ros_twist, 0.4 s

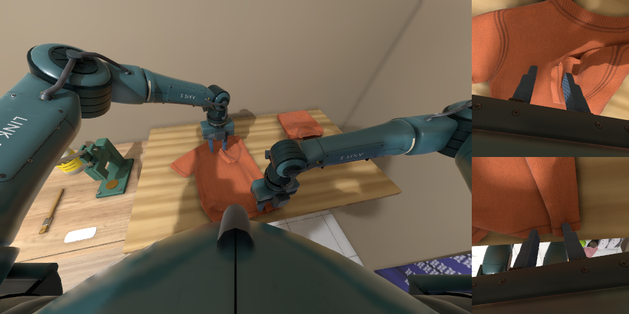R 312 -94 827, -2 5 -100, 32 -95 -6, 36. L 546 71 832, -1 7 -100, 33 -94 -7, 40. Base. Head 0 49. Camera 107 0 1276, 66 0 -75, 0 -100 0

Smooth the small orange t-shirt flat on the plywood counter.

right_twist: {linear: {x: 0.000, y: 0.009, z: 0.070}, angular: {x: -0.02, y: -0.02, z: 0.02}}
right_gripper: {position: 0.036}
left_twist: {linear: {x: -0.009, y: 0.038, z: 0.064}, angular: {x: -0.08, y: -0.01, z: 0.00}}
left_gripper: {position: 0.040}
cmd_vel: {linear: {x: 0.000, y: 0.000}, angular: {z: 0.000}}
head: {pan: 0.00, tilt: 0.00}
